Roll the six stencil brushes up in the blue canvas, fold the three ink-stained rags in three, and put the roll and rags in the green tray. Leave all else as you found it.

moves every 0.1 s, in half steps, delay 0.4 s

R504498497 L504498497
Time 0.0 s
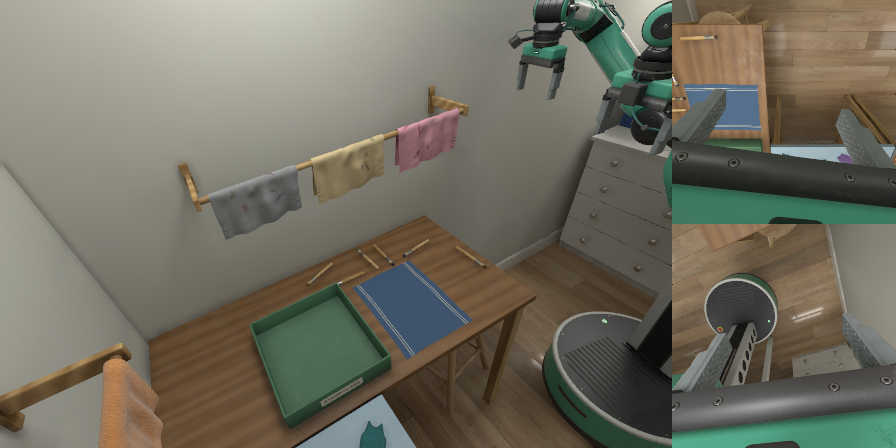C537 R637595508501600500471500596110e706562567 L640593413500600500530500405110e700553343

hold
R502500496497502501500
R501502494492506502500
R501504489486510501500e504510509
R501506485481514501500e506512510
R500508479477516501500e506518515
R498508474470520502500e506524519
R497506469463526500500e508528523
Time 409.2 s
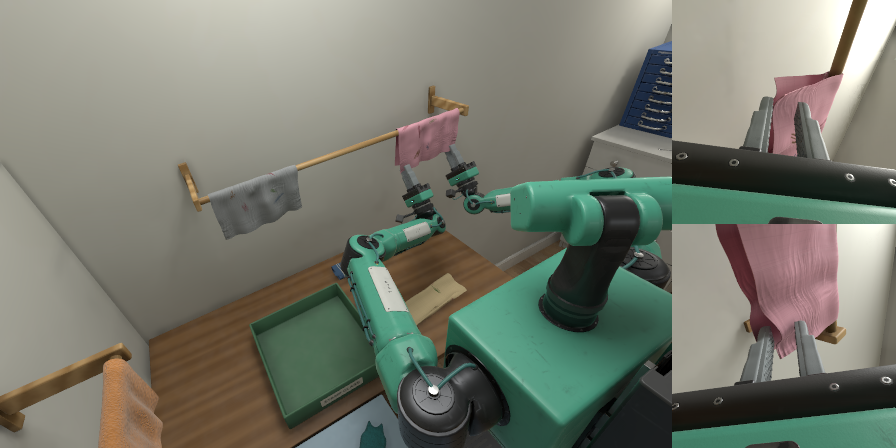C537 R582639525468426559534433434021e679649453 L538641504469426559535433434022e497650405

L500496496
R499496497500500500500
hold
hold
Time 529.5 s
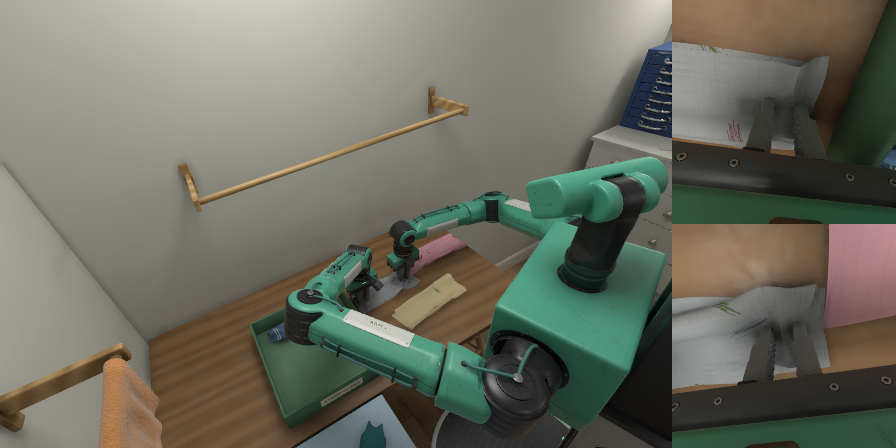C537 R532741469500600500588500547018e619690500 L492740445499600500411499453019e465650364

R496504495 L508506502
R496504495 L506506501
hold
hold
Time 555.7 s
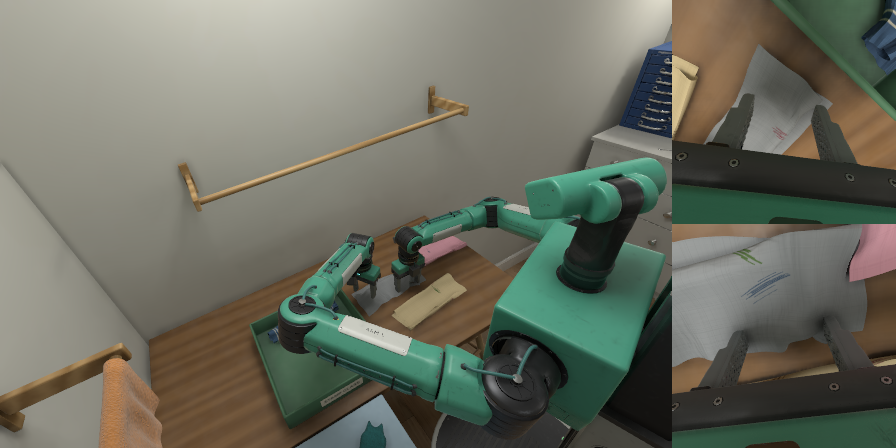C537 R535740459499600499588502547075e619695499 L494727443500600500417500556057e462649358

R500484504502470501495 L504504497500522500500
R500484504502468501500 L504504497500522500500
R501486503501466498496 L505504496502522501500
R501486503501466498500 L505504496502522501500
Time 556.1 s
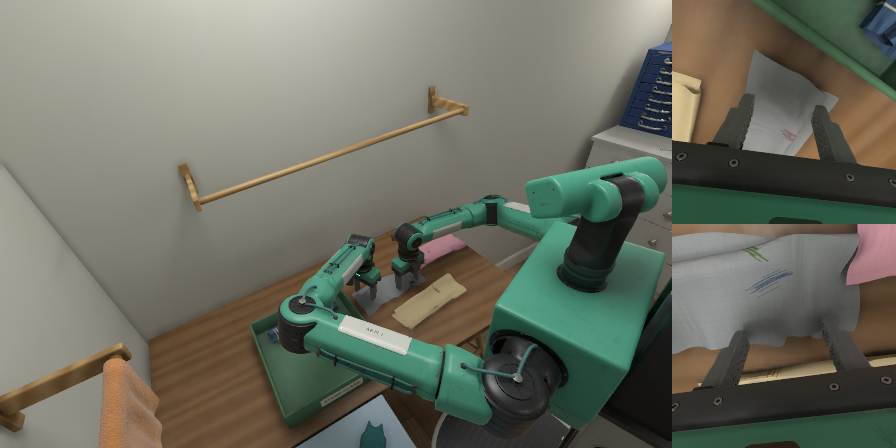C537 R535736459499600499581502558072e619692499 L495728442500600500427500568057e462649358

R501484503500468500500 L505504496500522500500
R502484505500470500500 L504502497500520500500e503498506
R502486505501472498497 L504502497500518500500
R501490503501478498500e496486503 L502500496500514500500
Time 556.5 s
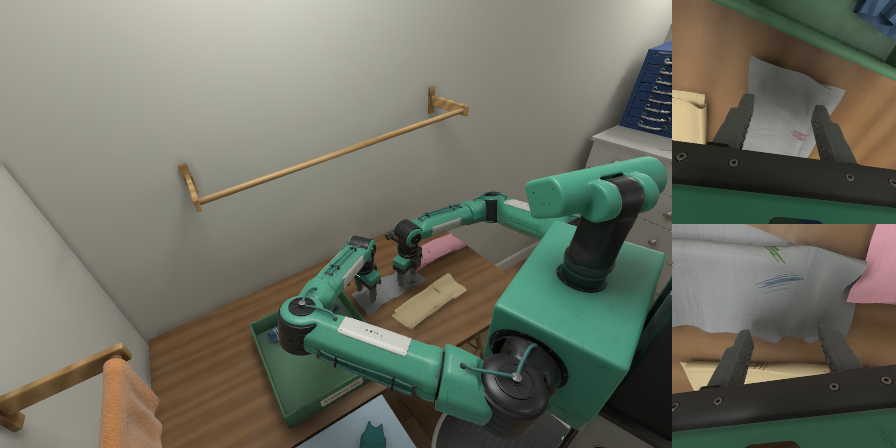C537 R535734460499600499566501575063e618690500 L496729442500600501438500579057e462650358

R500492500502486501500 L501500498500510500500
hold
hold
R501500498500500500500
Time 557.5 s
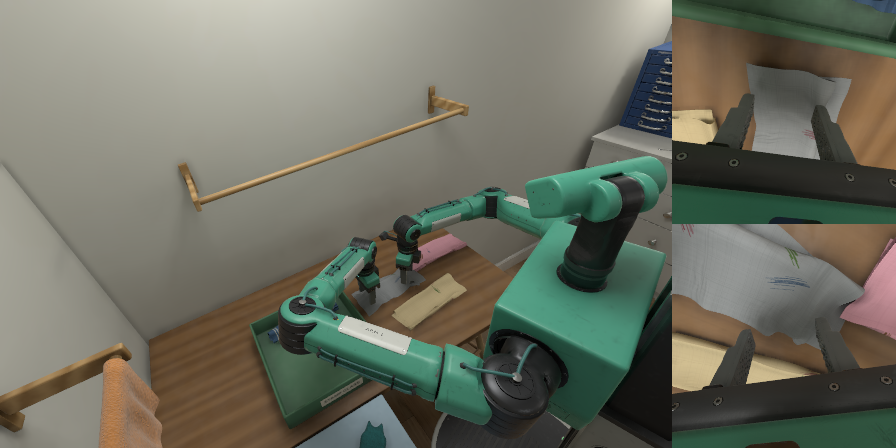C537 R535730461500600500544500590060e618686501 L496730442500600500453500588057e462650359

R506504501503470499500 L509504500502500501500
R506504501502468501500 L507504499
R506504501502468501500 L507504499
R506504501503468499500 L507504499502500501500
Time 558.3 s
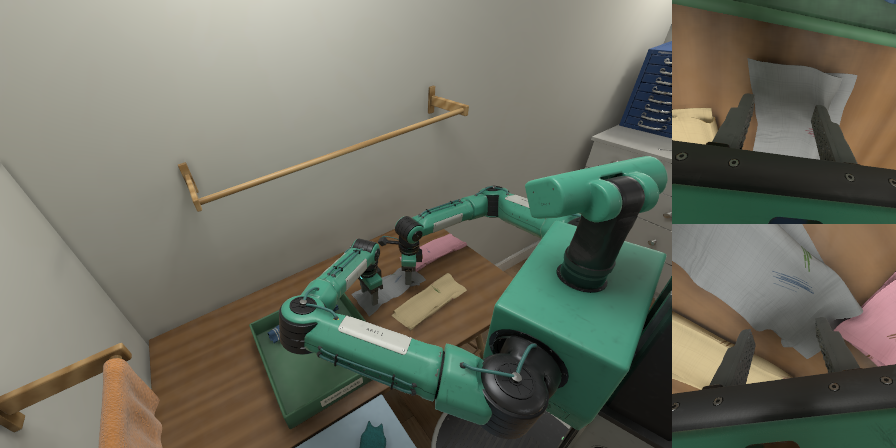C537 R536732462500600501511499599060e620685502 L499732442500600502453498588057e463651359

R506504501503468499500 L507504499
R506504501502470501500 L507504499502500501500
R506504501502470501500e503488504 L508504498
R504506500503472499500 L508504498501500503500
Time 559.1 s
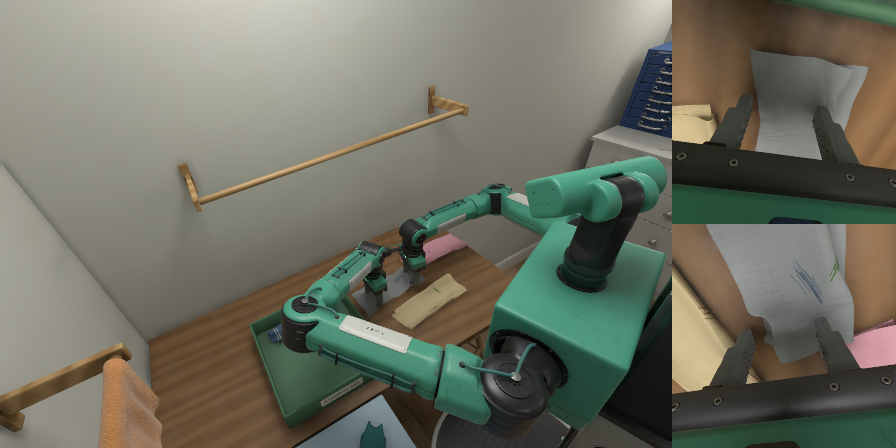C537 R539735463498600503465496594060e623683503 L502734442498600504453496588060e463652361

R501512498 L501512498
R501510498 L501510498
R501508498 L501506498
R501504498 L501504498
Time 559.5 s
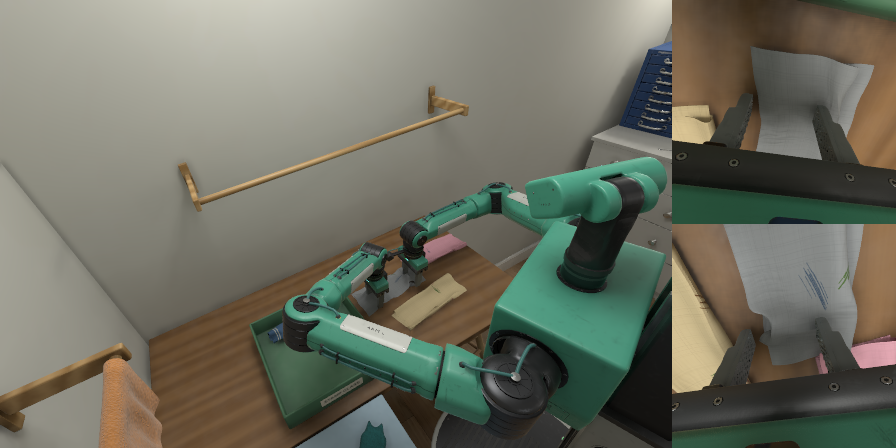C537 R539737464498600504454496588060e623683503 L502737443497600504453496588060e464653362

hold
hold
hold
R501500498
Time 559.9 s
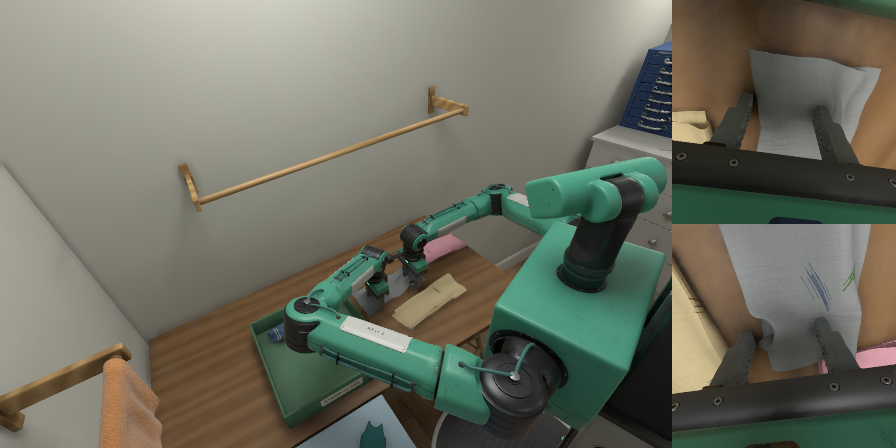C537 R539740464498600504454496588060e623685503 L502739442497600504453496588060e464655362

R499502497500498500500 L501502498501500498500
R498504499 L501504498
R500504500 L500506500
R501506498 L500506500
L501508498502498501497
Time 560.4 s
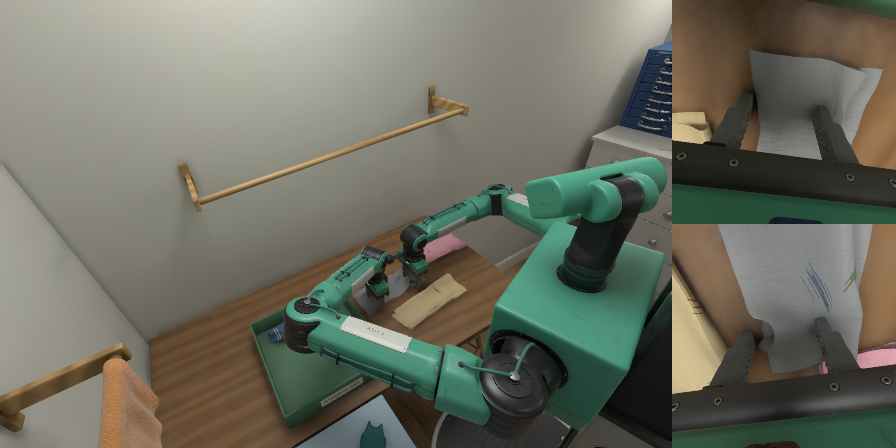C537 R539740463498600504453496588060e623685503 L503740442498600504453496588060e464655362

R500506500501500503494 L500508500502498501494
R498506504 L497506505
R495506509502502501491 L495506509503500499492
R493506512 L494506511
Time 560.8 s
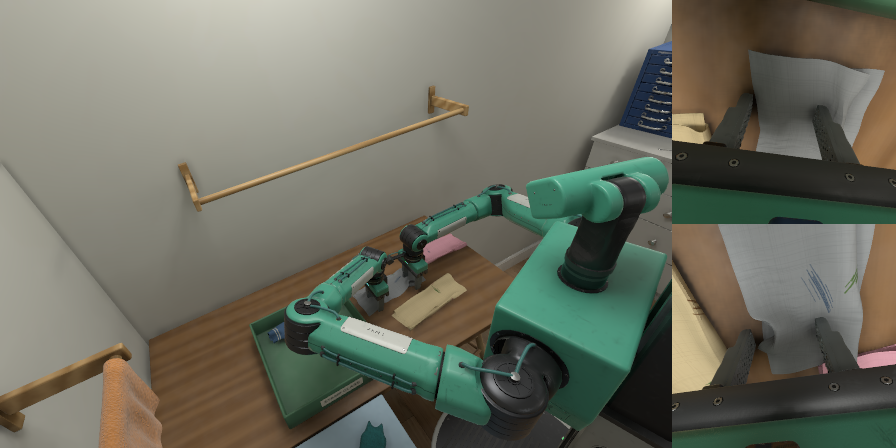C537 R539741463498600504453496588060e623685503 L502740442498600504453496588060e464656362

R493504512502500501493 L494504511504500502493
R496504511 L494504511
R497504510502500501493 L494504511504500502493
R497504510 L495504509
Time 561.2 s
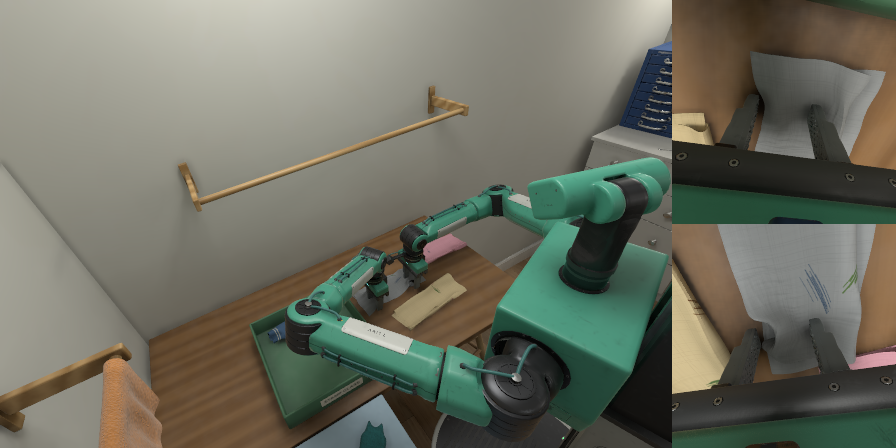C537 R539741463498600503453497588049e623685503 L502740442499600503453497588049e464656362

R496504507502500501494 L496504507503500499493
R496504507 L495504509
R496504507501500503494 L496504507502500501493
R498504508 L497504505
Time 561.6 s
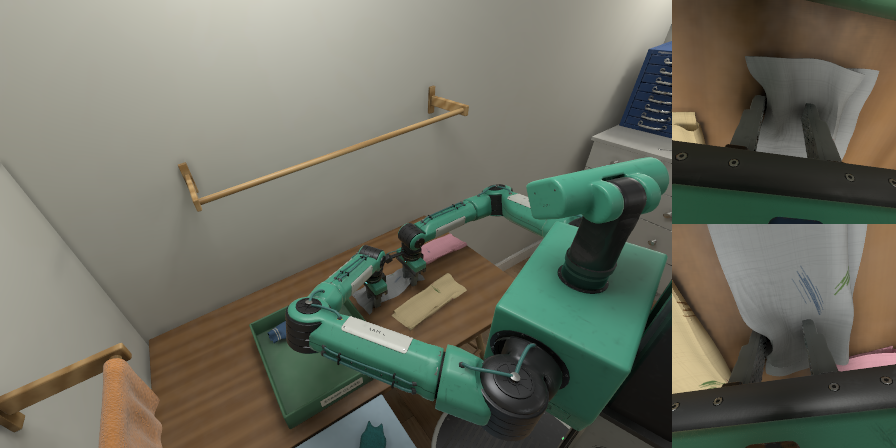C537 R538741466499600503453496588036e623685503 L501740444498600503453496588037e464656363

R499504506500502500494 L497506505502500501494
R498504508 L497506505
R497506505500500500494 L498506504500500500494
R497506505 L497506505
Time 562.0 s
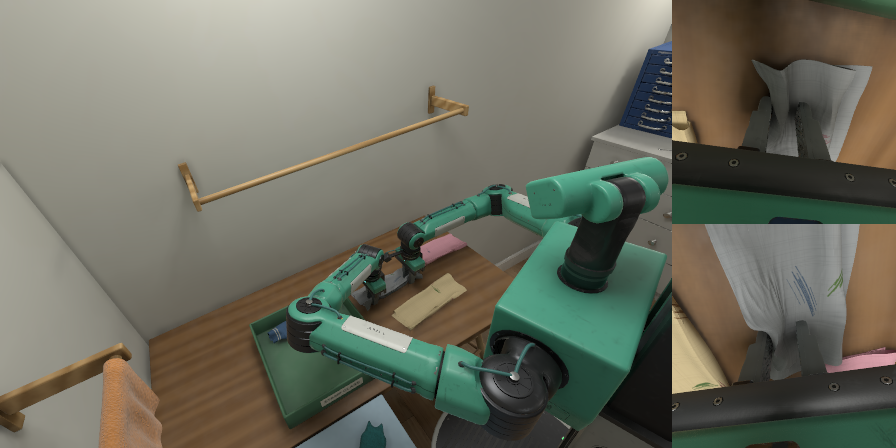C537 R537741467497600504453495588024e623685503 L501740446498600504453496588024e464657364

R497504505500500500494 L497506505498500499494
R496504507500500500494 L497506505500500500494
L496506503
R501506503
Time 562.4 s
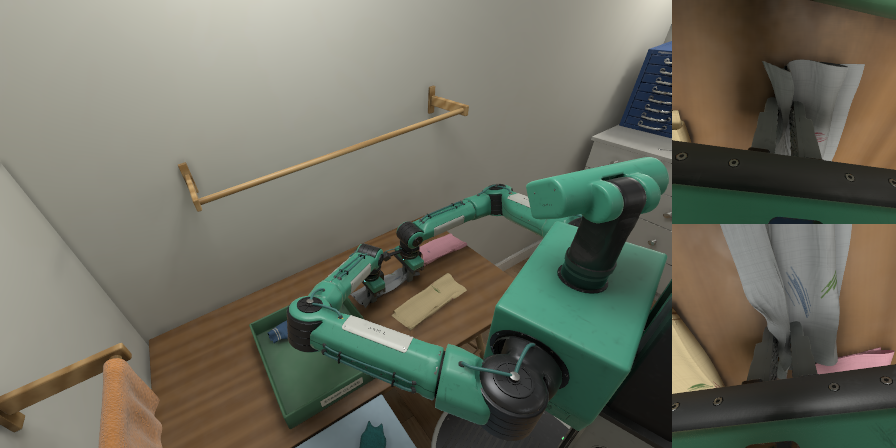C537 R537741468497600504453495588013e623685503 L500740447498600505453495588012e465657364

hold
hold
R501504503
hold
hold
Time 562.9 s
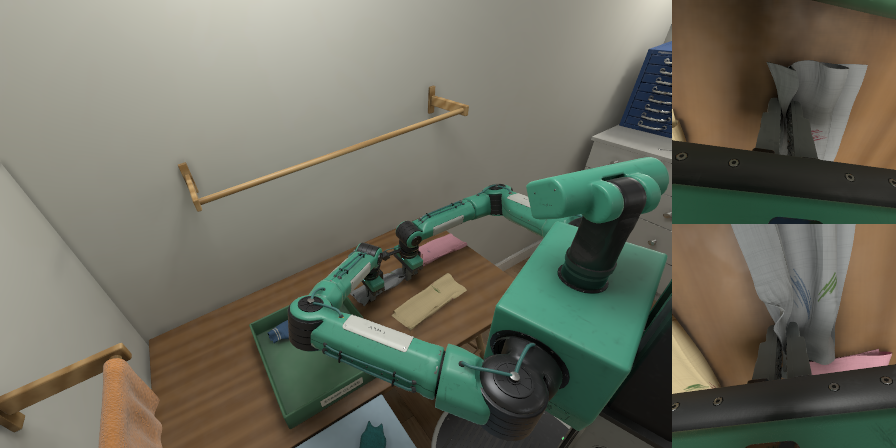C537 R536741469497600504453495588006e623684503 L500740448498600505453495588008e465657365

R500504500
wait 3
L498504499
R500502500 L498502499
R500500500
R500498500500500500490 L499500497
R497496496 L496498495
R494496494 L492496493
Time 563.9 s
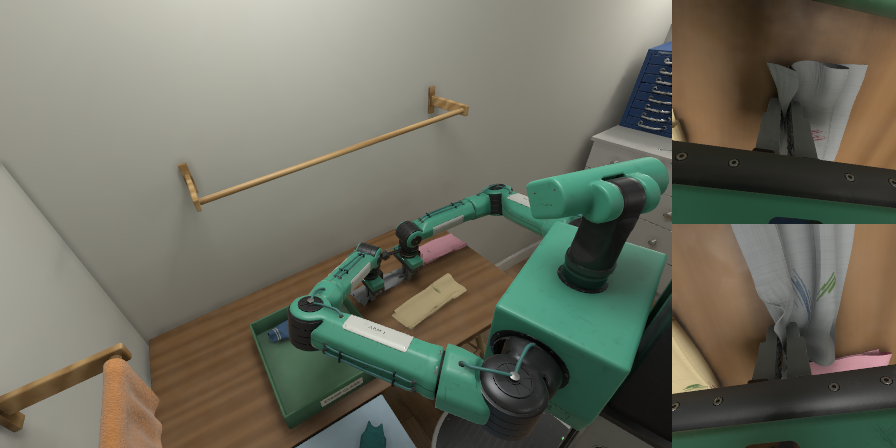C537 R536741469498600504453495588006e623684503 L499740448498600505453495588007e465657365

R490496492 L491496491
R488494489 L490494490
R488494489 L488494489
R490492490 L488492489
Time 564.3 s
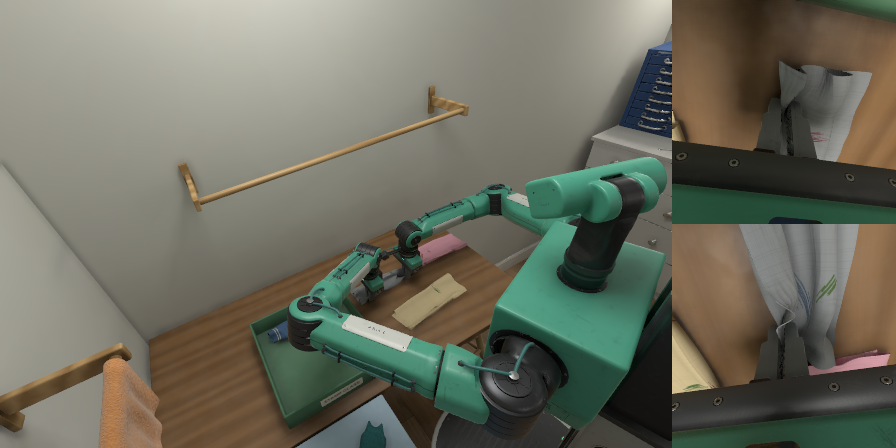C537 R535741469498600504453495588003e622684503 L498740448498600505453495588007e465657364

R490490490 L490490490
R493486492 L492486493
R497482494 L496484495
R498480495 L498480495500500500495
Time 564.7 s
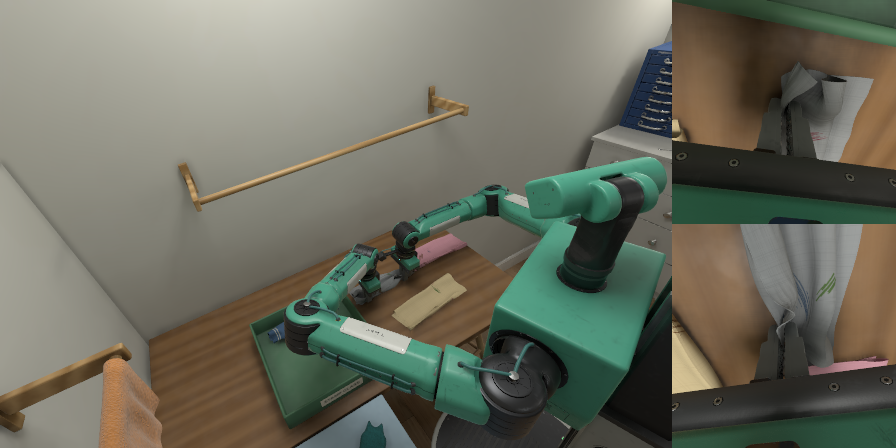C537 R533740467498600504453495588003e620684502 L496739446498600505453495588006e464656362

R499478497 L500478496
R499478497 L500478496
R500478496 L500478496
R500476496 L499476497
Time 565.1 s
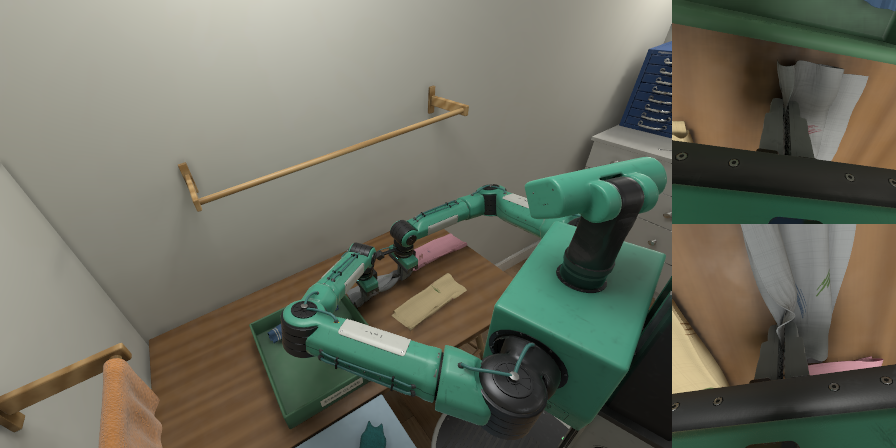C537 R531736466498600504453495588003e617683502 L494736445498600505453495588003e462655359

R500474496 L499474497e503484504
R502474496 L502474496
R503474499 L504474497
R503474499 L502474496
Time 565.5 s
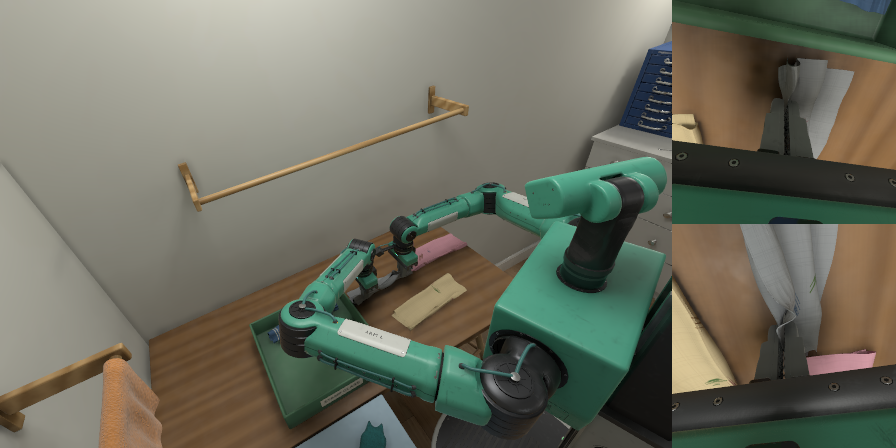C537 R531732466498600504453495588003e617682502 L494732445498600505453495588002e462653358

R502474496 L501472498
R502474496 L501474498
R501476498 L500478496
R501482498 L502484496
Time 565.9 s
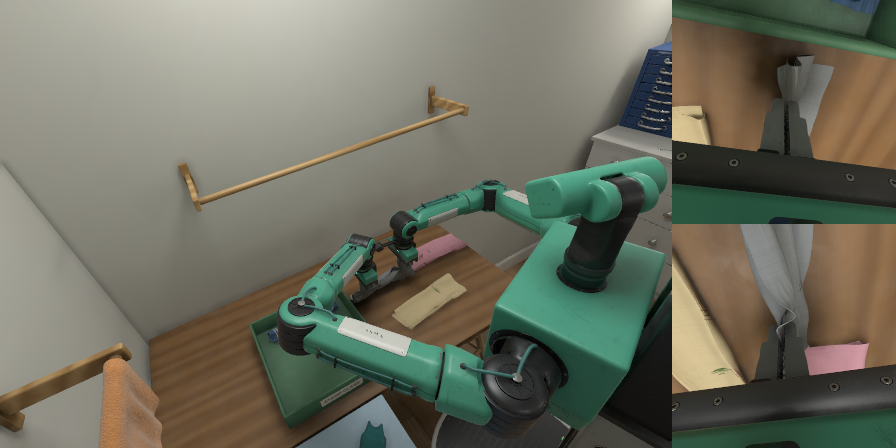C537 R531726465498600504453495588003e616679502 L494726444498600505453495588002e462649358

R501488498 L501488498
R501494498
hold
L501498498
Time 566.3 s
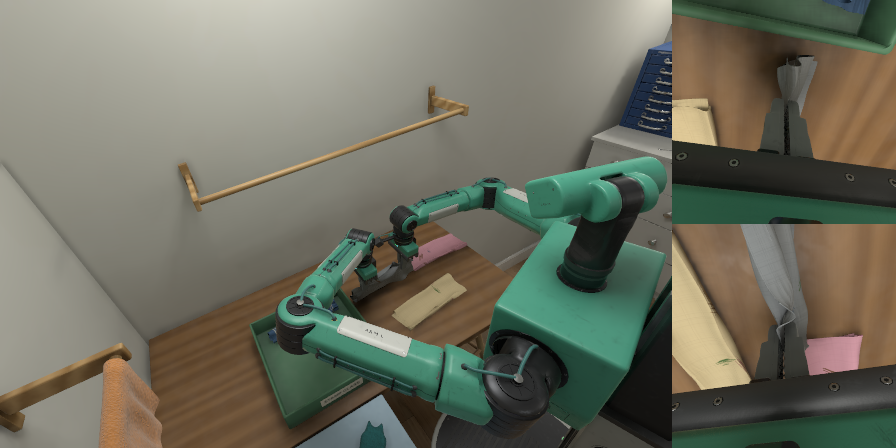C537 R531721465498600504453495588003e616677503 L494721444498600505453495588002e462647357

hold
hold
hold
R499494497 L501494498
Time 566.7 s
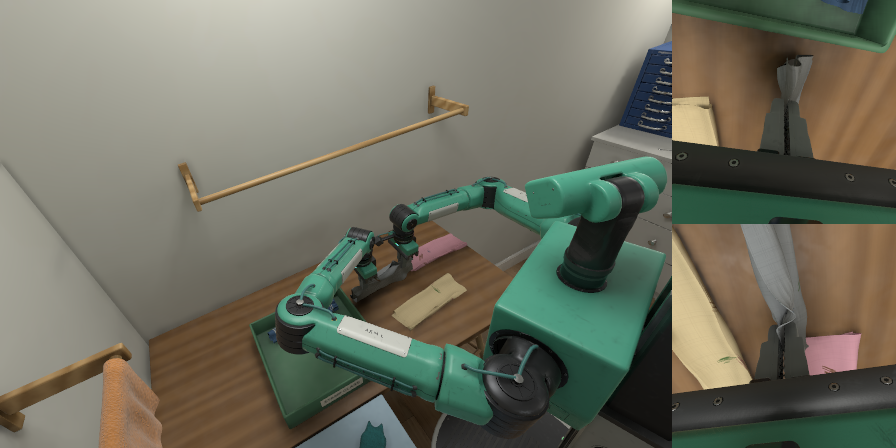C537 R531720465498600504453495588003e615676503 L494720444498600505453495588002e462646357

R500490496 L499490497
R500484496 L500484496
R500478496502500501500 L498480495502500501500
R498470495504500502500 L498474495
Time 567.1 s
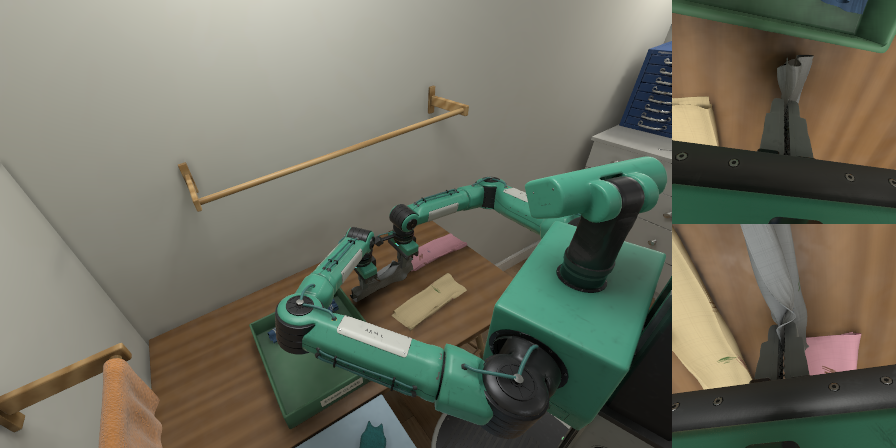C537 R531720465498600504453495588003e615676503 L494720444498600505453495588002e462646357

R498464492504500502500 L499468493501500503500
R496460491504500502500e485474499 L498462492503500504500e500476491
R494458490504500502500 L496458491504502502500e499476486
R491456488504502502500 L492458489504502502500e498480483
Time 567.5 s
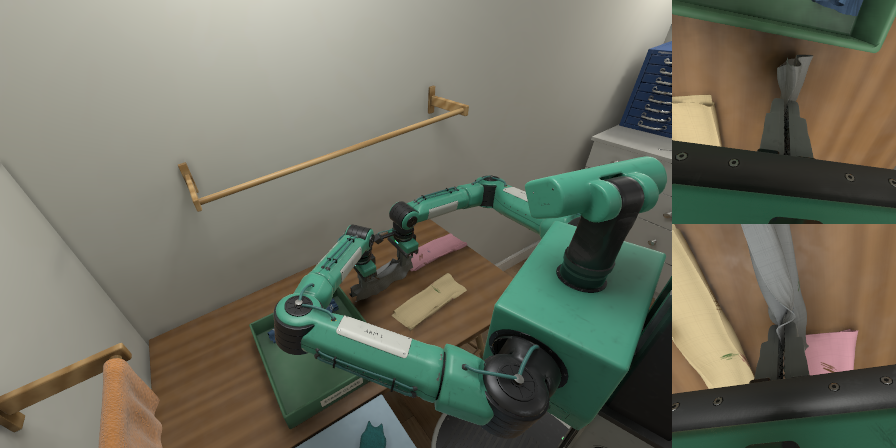C537 R531717465497600505453494588003e615675503 L494716444498600505453494588002e462645356

R487458486504502502500e477462496 L489462487504500502500
R482462483506500501500e473450495 L483462486504500502500
R477464479505500503500e468458492 L480462482504500502500
R472466476505500503500 L477464480505500503500
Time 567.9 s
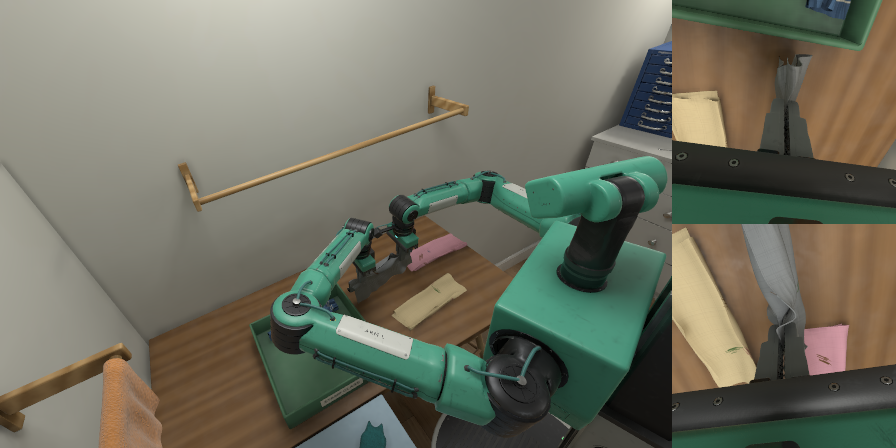C537 R529707463495600508454491588003e611669503 L492707442496600508454491588002e461639352

R468468476 L473470478505500503500
R464470474504500502500e458466481 L465470476e491486466
R461478472505500503500e460454481 L464476474504500502500
R459480471e456462476 L462478473
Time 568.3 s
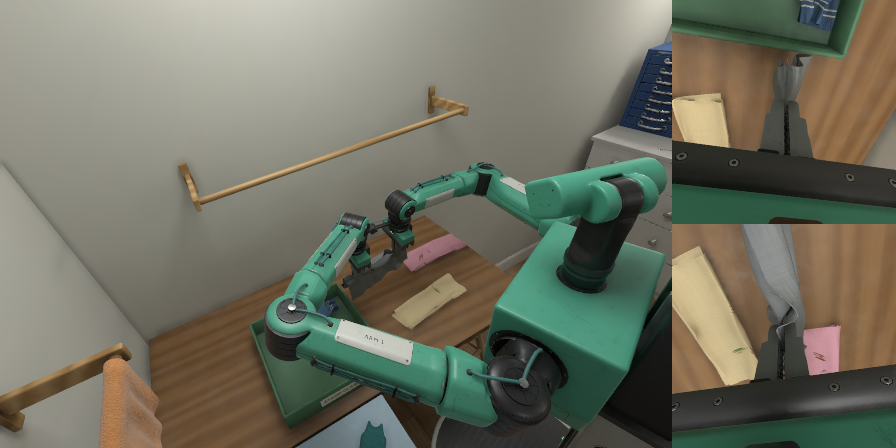C537 R524700459494599511454487588003e606660502 L489700439495599510454488588002e460636347

R457484470504500502500 L459482471503500504500
R453488470 L456486472
R451492469501498503500 L455490473504500502500
R449496468 L454492472
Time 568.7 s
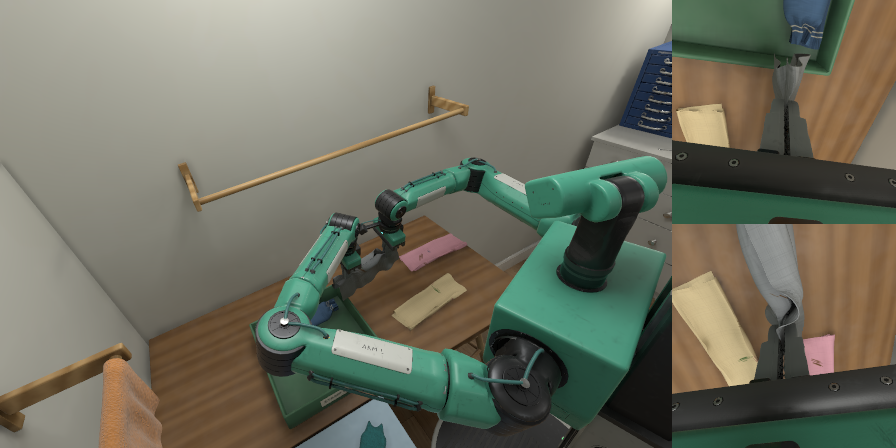C537 R516694453493599514454484587003e597653498 L481694434493599514454485588002e459634338

R449498468502500501500 L453494470
R449498468504500502500 L450498470e497502464
R449498468 L450500470502500501500e498504467
R449498468 L452496471
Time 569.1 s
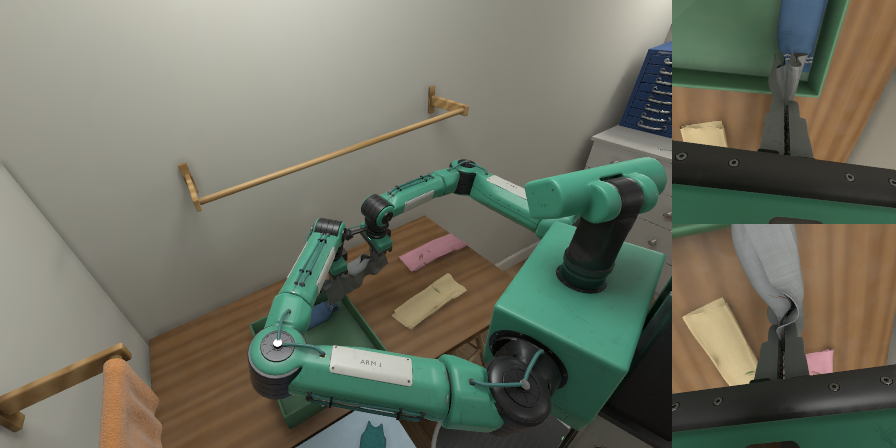C537 R505692447492598515454483587003e586650491 L470692428492598516454482587002e457635329

R449498468 L450498470501498503500
R451498469501500503500 L450498470
R451498469 L452498471
R453500470 L452496471502500501500
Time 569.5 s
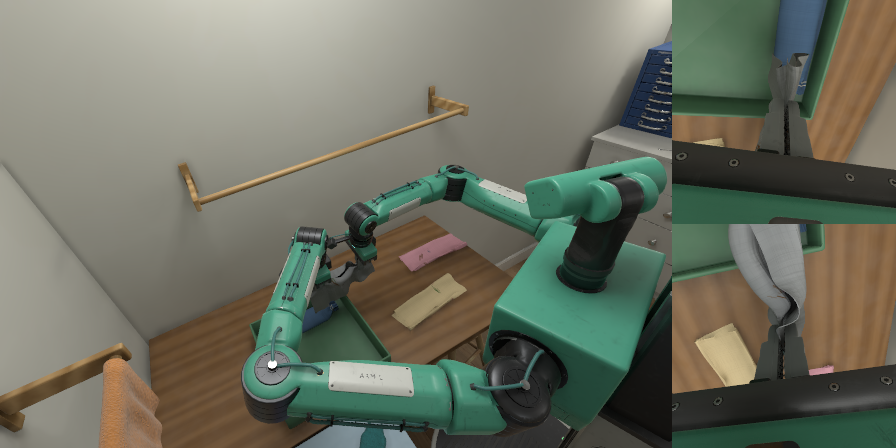C537 R491692439492598517454481587003e573649480 L457692420492598517455481587002e456637318

R455502471502500501500 L452498471e501506473
R460504474 L455500473e502502480
R463504475 L459502475
R469508481501500503500e476500464 L462504477
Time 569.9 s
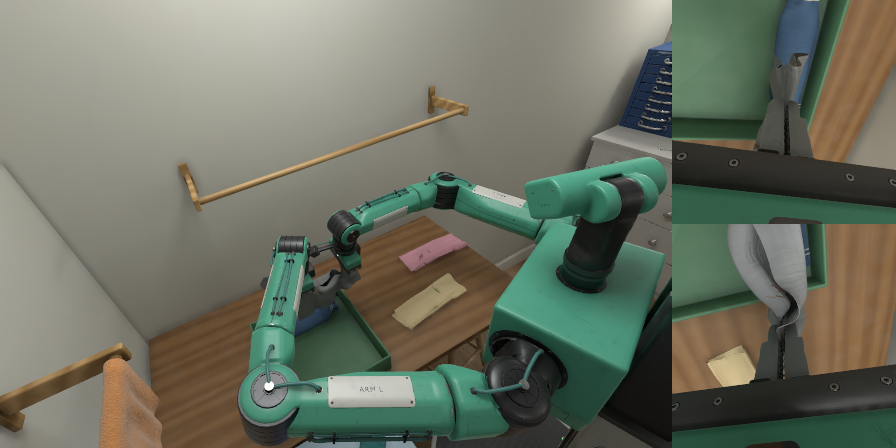C537 R481692432491598517454481587003e566649473 L447692414491598517454481587002e456639313

R475514484e479502468 L465506481501500503500
R480518487 L472512485
R487522491 L478516486500500500500
R492522493498500499500 L484516491
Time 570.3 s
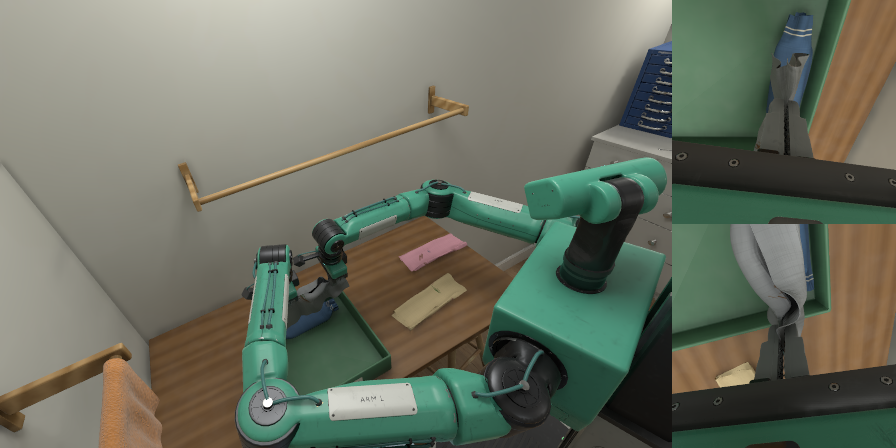C537 R470694426491598518454480587003e557649461 L436693408491598518454480587002e456640306

R495524497 L489518494
R498524499497500501500 L493522496497500501500
R503522499497500501500 L497524496
R504518500498500499500 L500522500498500499500
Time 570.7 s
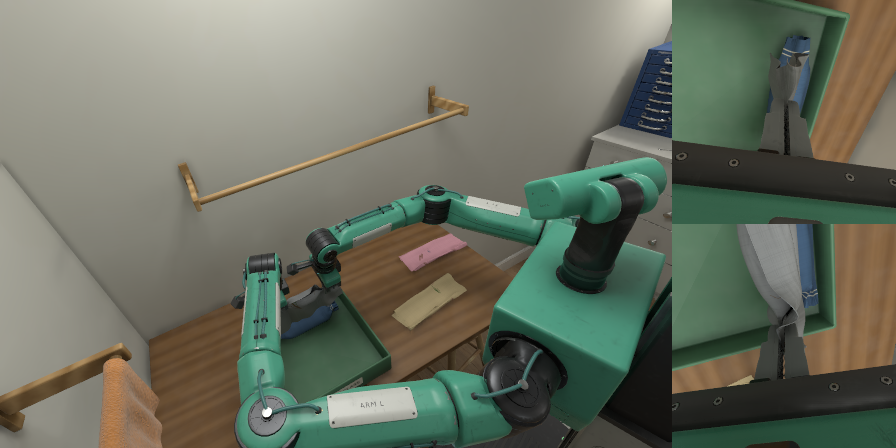C537 R466699424491598518454480587003e555650457 L430696405491598518454480587002e456642304

R503514499 L501520498498500499500
R503510499498500499500 L503516499498500499500
R504506500 L504512500
L504508502
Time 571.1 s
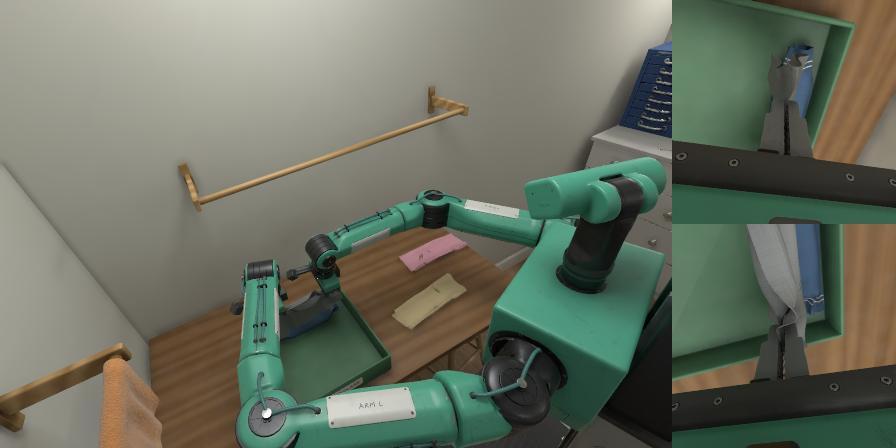C537 R466705424492598516454482587003e554654457 L428702404491598516454482587002e455645305

L502504501
hold
L503498499
hold
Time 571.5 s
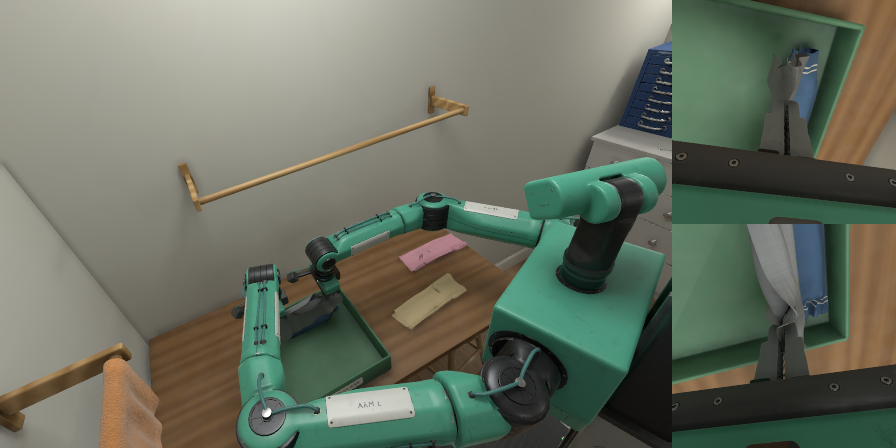C537 R466707424492599515454483587003e554656457 L428706404492598515454483587002e455646305

hold
hold
hold
R504498502 L504496500
